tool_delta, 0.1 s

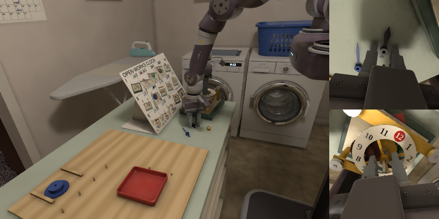R 172 369 947, 0 100 0, -15 0 99, 29. L 102 465 777, -1 100 0, 97 0 24, 27. Base. Camera 478, -3 44 90, 100 6 0

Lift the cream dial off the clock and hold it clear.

R500500501500500500500 L499500500500500500500
